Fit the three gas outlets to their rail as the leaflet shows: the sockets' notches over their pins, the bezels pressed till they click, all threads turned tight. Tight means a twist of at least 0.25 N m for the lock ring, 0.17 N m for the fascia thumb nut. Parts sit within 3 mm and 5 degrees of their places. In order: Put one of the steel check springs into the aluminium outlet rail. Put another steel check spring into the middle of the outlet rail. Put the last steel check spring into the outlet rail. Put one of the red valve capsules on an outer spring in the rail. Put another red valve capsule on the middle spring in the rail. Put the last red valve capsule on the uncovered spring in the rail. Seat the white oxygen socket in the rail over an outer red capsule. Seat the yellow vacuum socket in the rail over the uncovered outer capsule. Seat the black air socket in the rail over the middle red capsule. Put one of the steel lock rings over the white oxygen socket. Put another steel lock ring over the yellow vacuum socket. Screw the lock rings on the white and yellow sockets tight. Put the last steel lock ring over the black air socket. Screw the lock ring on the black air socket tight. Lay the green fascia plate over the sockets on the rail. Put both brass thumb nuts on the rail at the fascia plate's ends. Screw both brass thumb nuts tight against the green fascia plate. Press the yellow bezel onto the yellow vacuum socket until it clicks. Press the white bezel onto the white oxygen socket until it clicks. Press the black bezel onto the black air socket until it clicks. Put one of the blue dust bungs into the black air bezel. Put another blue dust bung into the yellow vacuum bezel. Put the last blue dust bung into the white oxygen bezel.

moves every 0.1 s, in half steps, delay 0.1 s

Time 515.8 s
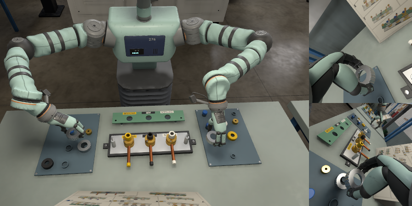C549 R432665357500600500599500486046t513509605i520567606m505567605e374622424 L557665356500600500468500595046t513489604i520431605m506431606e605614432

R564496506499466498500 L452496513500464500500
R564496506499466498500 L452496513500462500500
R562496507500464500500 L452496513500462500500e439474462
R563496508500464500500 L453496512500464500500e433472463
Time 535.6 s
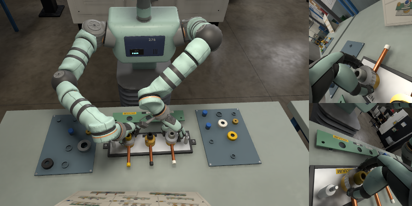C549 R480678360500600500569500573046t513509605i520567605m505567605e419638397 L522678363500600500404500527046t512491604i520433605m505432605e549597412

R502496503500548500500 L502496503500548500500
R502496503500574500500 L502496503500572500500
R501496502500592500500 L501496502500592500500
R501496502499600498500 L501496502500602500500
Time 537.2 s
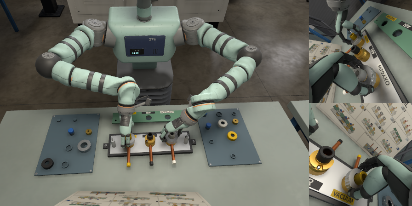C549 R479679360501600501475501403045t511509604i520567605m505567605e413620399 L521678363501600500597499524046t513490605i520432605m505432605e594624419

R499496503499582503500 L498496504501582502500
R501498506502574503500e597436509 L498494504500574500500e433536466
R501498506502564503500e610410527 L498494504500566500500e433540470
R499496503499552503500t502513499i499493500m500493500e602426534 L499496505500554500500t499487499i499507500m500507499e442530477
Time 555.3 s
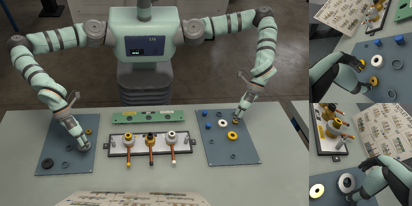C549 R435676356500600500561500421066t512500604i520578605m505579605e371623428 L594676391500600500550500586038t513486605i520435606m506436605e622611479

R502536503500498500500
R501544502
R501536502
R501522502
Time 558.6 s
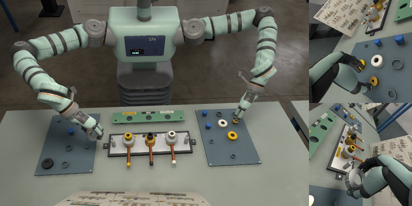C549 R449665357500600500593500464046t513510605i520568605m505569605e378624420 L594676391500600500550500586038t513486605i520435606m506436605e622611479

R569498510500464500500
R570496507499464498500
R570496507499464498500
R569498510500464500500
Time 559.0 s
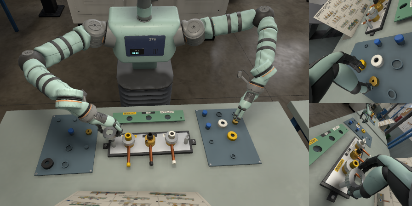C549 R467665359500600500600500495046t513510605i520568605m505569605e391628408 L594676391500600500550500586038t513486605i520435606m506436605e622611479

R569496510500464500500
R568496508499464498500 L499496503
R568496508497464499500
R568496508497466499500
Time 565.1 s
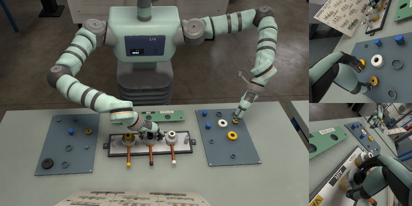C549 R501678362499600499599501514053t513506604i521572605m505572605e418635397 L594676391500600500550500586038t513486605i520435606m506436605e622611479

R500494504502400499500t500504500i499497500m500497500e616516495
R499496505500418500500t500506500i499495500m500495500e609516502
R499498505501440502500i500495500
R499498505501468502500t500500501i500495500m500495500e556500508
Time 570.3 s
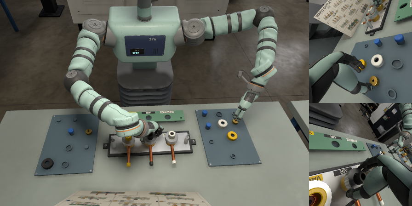C549 R501678362501600500571500571051t513507605i520571605m505570605e438639396 L594676391500600500550500586038t513486605i520435606m506436605e622610479

R499498505498468501500t500499500i500495500m500495500e554504505
R499498505499494503500t499506500i500498500m500499500
R498498504501522502500t499513499i500495500m500496499
R497498502500546500500t500520498i500494500m500495499
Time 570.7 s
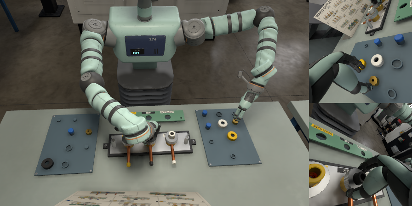C549 R501678362500600500558500581048t513507605i520568605m505567605e441640396 L594676391499600500550501586038t513486605i520435606m506436605e622611479

R497498502500572500500t501518498m500494499
R499498503500592500500t502519497i499492499m500492498
R499498503500600500500m500492499
R499498503501602497500
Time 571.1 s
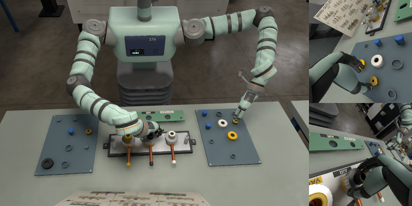C549 R501678362499600500593501536045t512509605i520567605m505567605e423645397 L594676391499600500550501586038t513486605i520435606m506436605e622611479

R498498501499604498500t503518498e436500513
R498498501499604498500
R499498503499602498500
R499498503500602500500
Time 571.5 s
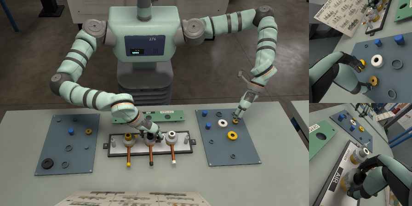C549 R501678362499600500595501468045t512509604i520567605m505567605e413644399 L594676391499600500550501586038t513486605i520435606m506436605e622611479

R498498501502604499500
R498498501500604500500
R498498501498604501500
R498498501498604501500
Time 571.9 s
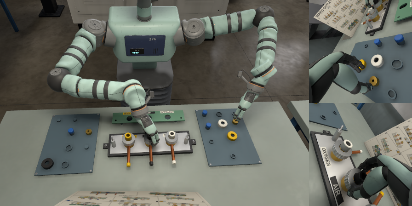C549 R500678362500600501536500407045t512509605i520567605m505567605e419634397 L594676391500600500550500586038t513486605i520435606m506436605e622611479

R498498501499604503500t504518497
R498498501501604502500e598440497
R498498501499604503500
R497498502500600504500
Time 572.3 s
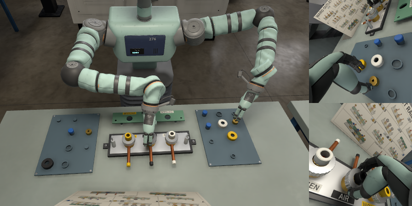C549 R500678362501600500460501408045t512509604i520567605m505567605e439622396 L594676391500600500550500586038t513486605i520435606m506436605e622611479

R498498504502582503500e597432525
R498498501501558502500t503513499i499494500m500494499e587420536
R497496499498530501500t500504500i499497500m500498500e559448528
R497494499498506501500t499499500i500500501m500501500e524478513
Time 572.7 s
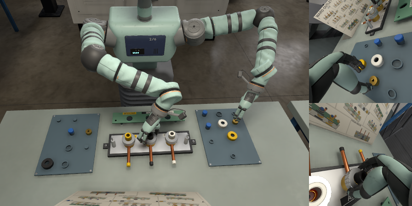C549 R500679362500600501420500439045t513510604i520568605m505567605e453610401 L594676391500600500550500586038t513486605i520435606m506436605e622611479

R497496499500480500500t500499500i500501500e495486503
R497496499500454500500t500498500i500502500m500502500
R498496501500428500500t500498500i500503499m500502500
R497496502500408500500t499498500m500503500
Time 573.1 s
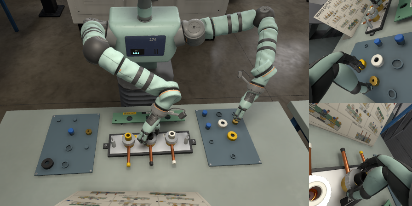C549 R500679361500600500434500425050t513506604i520569605m505569605e448606401 L595676391499600500550501586038t513486605i520435606m506436605e622611479

R498496504502398499500i500502500e399542477
R499496503502396499500
R498498501499396498500t500501500
R498498501499398498500
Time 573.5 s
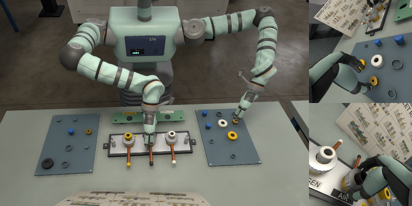C549 R501678362499600501505501400054t512505604i520572605m505572605e426615397 L594676391499600500550501586038t513486605i520435606m506436605e622611479

R498498501500398500500
R498498501500396500500
R497496499501396497500
R497496499501398497500
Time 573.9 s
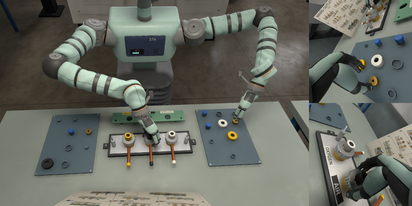C549 R501678362498600500574501433053t513506604i520572605m505572605e413624398 L594676391499600500550501586038t513486605i520435606m506436605e622611479

R498498501501396497500
R499498503502396499500
R499498503502396499500
R498498504502396499500
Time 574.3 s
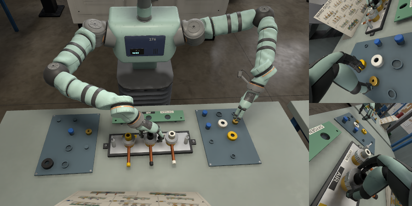C549 R501678362499600499600501494053t513506604i520572605m505572605e415632397 L594676391500600500550500586038t513486605i520435606m506436605e622611479

R498496504502396499500
R499496505502400499500t500503500i500497500m501497500e616518495
R499496505502418499500t500506500i500495500m501495500e610516504
R499498505501442502500e589508507
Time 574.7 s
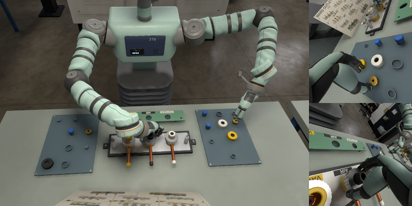C549 R501678362501600500575500566053t513506604i520572605m505571605e433638396 L594676391500600500550500586038t513486605i520435606m506436605e622611479

R498498504499470503500t500500501i500495500m500495500
Rt500505500i500499500m500499500
Rt500512499i499496500m500496499
Rt500519497i499493499m500494498
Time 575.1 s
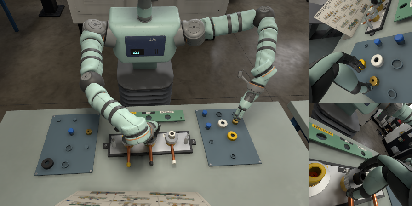C549 R501678362500600500555500583048t513507605i520568605m506568605e444639396 L594676391499600500550501586038t513486605i520435606m506436605e622611479

R498498504m500493498
Rt500518497i500491499m500491498
hold
hold
R498498504500522500500e479518501
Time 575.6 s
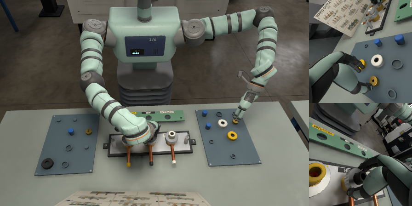C549 R501678362500600500555500583046t513509604i520568605m506567605e444639396 L594676391499600500550500586038t513486605i520435606m506436605e622611479

R498498504500548500500
R498498504500572500500
R498498501499592498500
R498498501499602498500
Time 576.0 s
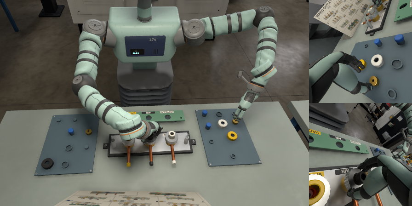C549 R501678362499600500585501553046t511509604i521567605m506567605e428645397 L594676391499600500550501586038t513486605i520435606m506436605e622611479

R498498501499604498500
R498498501499602498500t503519498m499493499
R498498501499602498500
R498498501499602498500
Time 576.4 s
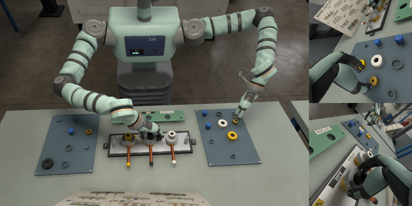C549 R501678362499600500599501488045t511509604i521567605m506567605e415645398 L594676391499600500550501586038t513486605i520435606m506436605e622611479

R498498501500602500500
R498498501502604499500
R498498501500604500500
R498498501498604501500t505518497i498492499
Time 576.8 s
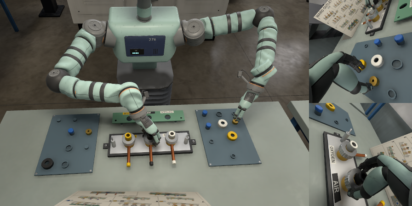C549 R501678362500600501554501416045t511509604i521567605m505567605e416636397 L594676391500600500550500586038t513486605i520435606m506436605e622611479

R498498501498604501500
R497498502499604503500
R497498502499604503500
R498498501499604503500
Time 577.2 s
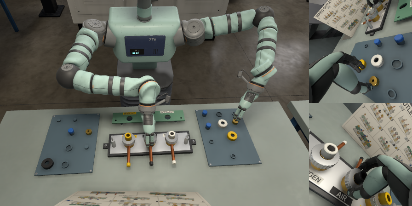C549 R500679362501600501488501401045t513509604i520568605m505567605e428629395 L594676391500600500550500586038t513486605i520435606m506436605e622611479

R498498501499598503500
R498498504502580503500e598422527
R497498502501560502500t501514499i500494500m500494499e593412537
R497494499498532501500t500504500i500497500m500498500e563444530
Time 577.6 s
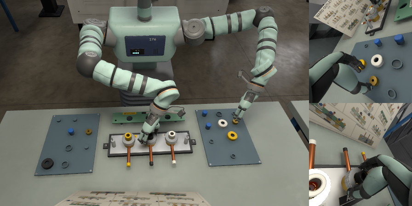C549 R500679362500600501423500436045t514510604i520568605m505567605e453610401 L594676391500600500550500586038t513486605i520435606m506436605e622611479

R497494499500504500500t499499500i499500500m500501500
R497496499500478500500t500498500i499501500m500501500e495486503
R497496499500454500500t500498500i500502500m500502500
R498496501500428500500t500498500i500503500m500502500
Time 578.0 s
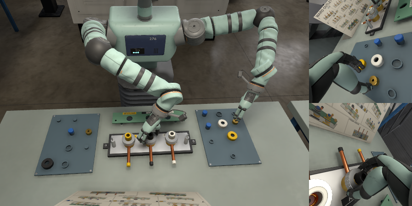C549 R500679362500600500422500437049t513507604i519569605m505569605e454606402 L594676391500600500550500586038t513486605i520435606m506436605e622611479

R499496503500408500500t500498500m500503500
R498496504500398500500e392542476
R497496502501396497500t500499500
R497498499501398497500t500501500i501500500
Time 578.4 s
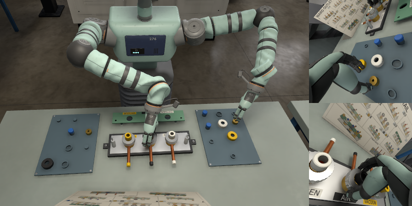C549 R501679362499600500476500403054t513505604i519572605m505571605e437609398 L594676391499600500550501586038t513486605i520435606m506436605e622611479

R498498501499396498500
R498496501499396498500
R498496501499396498500t499501500
R498496501499398498500
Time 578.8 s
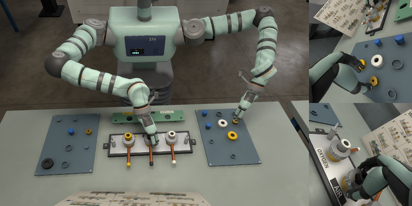C549 R501679362499600500559501420053t513506604i520572605m505572605e414622398 L594676391499600500550501586038t513486605i520435606m506436605e622611479

R498498501502398499500
R497498499502398499500
R498496501501396497500
R499496503501396497500
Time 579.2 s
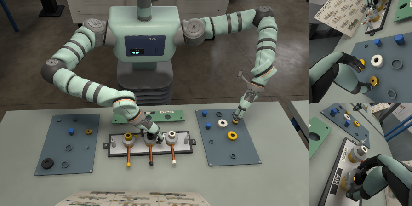C549 R501679362498600499599501484053t513506604i520572605m505572605e415632398 L594676391500600500550501586038t513486605i520435606m506436605e622611479

R498498504502396499500
R498496504502396499500
R499496505502400499500t500504500i500497500m501497500e615518496
R499496505500418500500t500506500i500495500m501495500e609518502
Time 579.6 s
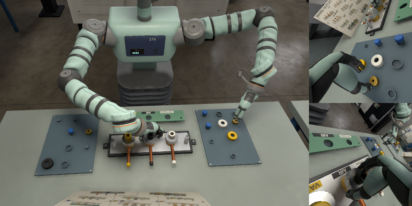C549 R501679362500600499586500550053t512506604i520572605m505572605e427637396 L594676391500600500550500586038t513486605i520435606m506436605e622611479

R499498505501442502500i500495500
R498498504501470502500t500501500i500495500m500495500e555504506
R498498504499494503500t500507500i500498500m500498500
R498498504499520503500t500514499i499495500m499496499
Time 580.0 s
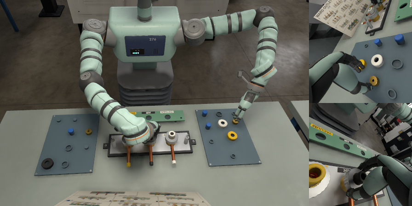C549 R501678362501600500556499583048t513507604i520568605m506568605e444639397 L594676391499600500550500586038t513486605i520435606m506436605e622611479

R497498502500546500500t500520498i499493499m499494498
R497498502500572500500
R498498504500592500500t501519498i499492499m500493499
R499498503499602498500m500492499
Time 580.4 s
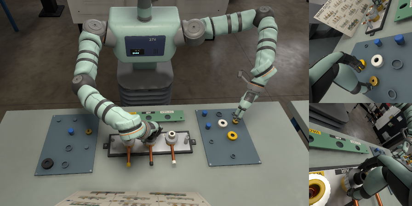C549 R501679362499600500580501561046t512509604i520567605m505567605e433643396 L594676391499600500550501586038t513486605i520435606m506436605e622611479

R498498501499602498500
R498498501499602498500t503519497e438500514
R498498501501604497500
R498498501501604497500
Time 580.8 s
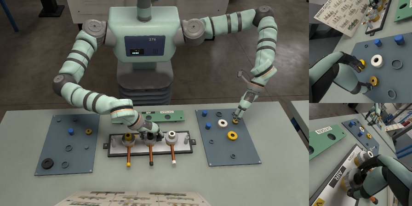C549 R501679362499600500598501478045t512509604i520567605m505567605e413643399 L594676391499600500550501586038t513486605i520435606m506436605e622610479

R498498501499602498500
R498498501500602500500
R498498501500604500500
R498498501498604501500
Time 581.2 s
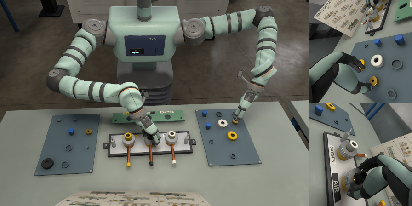C549 R501679362500600501554501416045t512509604i520568605m505567605e416636397 L594676391500600500550500586038t513486605i520435606m506436605e622611479

R498498501498604501500
R498498501499604503500
R498498501499604503500e598442497
R498498501499604503500
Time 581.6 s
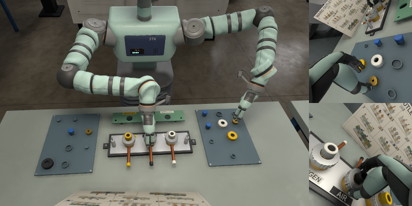C549 R500679362501600501489501401045t512510604i520568605m505567605e428629396 L594676391500600500550500586038t513486605i520435606m506436605e622611479

R497498502499600503500
R497498502499582503500t504518498i499491499e597430525
R497498502501560502500e590416537
R496496500500534500500
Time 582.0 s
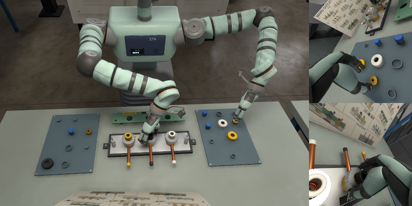C549 R500679362500600500423500436045t512510604i520568605m505568605e453610401 L594676391500600500550500586038t513486605i520435606m506436605e622611479

R497496499
hold
hold
R498498501500500500500
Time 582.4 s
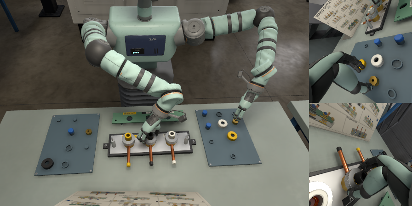C549 R500679362501600500417501444045t513509604i520568605m505567605e455608402 L594676391500600500550500586038t513486605i520435606m506436605e622611479

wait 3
R498496501500498500500t502516498i499492499m500493498
R497496499499492503500t501506500i499497500m500497500
R497496499499476503500t500499500i500501500m500501500
R498498501500454500500t500499500
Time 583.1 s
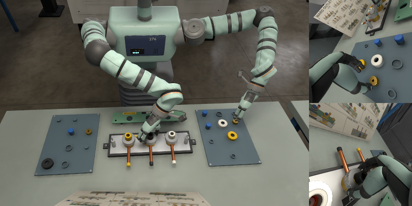C549 R500679362500600500419500442046t513509604i520568605m505567605e454608402 L594676391499600500550501586038t513486605i520435606m506436605e622611479

R498498501500428500500t500499500i501502500m500502500
R497498499500408500500t500498500i500502500m500502500
R498496501500400500500t500498500i500503500m500503500
R499496503499398498500t499498500
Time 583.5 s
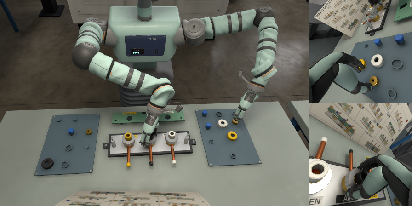C549 R500679361499600500457500410051t513506605i520570605m505569606e441611398 L594676391499600500550501586038t513486605i520435606m506436605e622611479

R499496503501396497500
R498498501502396499500t499500500
R498498501500396500500t500501500
R498498501499396498500m501500500
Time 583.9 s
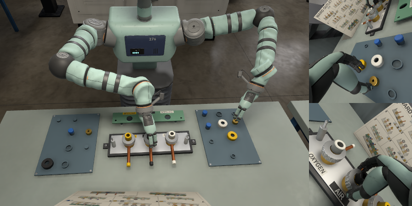C549 R501679362499600501543501410054t513505605i520572605m505572606e417622397 L594676391499600500550501586038t513486605i520435606m506436605e622611479

R498498501501398497500
R498496501501398497500t500501500
R497496499501398497500
R498498501502396499500
